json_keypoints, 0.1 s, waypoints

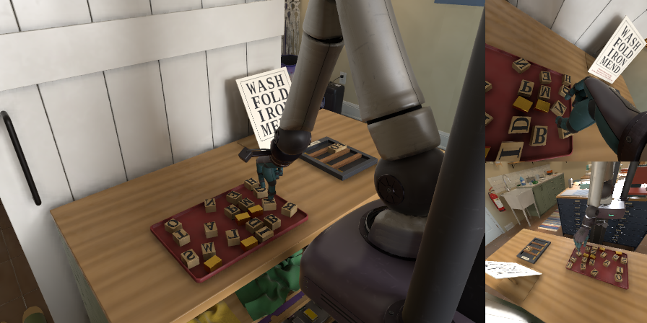R 462 -47 78, 1 0 -100, 94 -34 1, 26, tips 15 18 124, 15 75 125, 6 43 74, -10 40 66, -21 39 59. Base. Camera -162 501 636, 70 -52 -49, -62 -79 -3
{"arm": {"points": [461.0, -47.5, 198.5, 440.6, -39.4, 78.3, 484.1, -55.2, 78.7], "thumb": [15.1, 18.0, 124.4], "index": [14.6, 75.0, 125.1], "middle": [6.4, 43.4, 74.3], "ring": [-10.1, 40.2, 65.9], "little": [-21.2, 39.0, 59.4]}, "base": [0.0, 0.0, 0.000]}

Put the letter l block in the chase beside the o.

{"arm": {"points": [438.7, 51.3, 179.4, 417.6, 59.0, 59.2, 461.3, 43.2, 59.5], "thumb": [14.4, 17.9, 124.6], "index": [14.5, 74.9, 125.0], "middle": [6.4, 43.7, 73.8], "ring": [-10.1, 40.3, 65.8], "little": [-20.9, 38.9, 59.3]}, "base": [-0.1, -0.2, 0.000]}
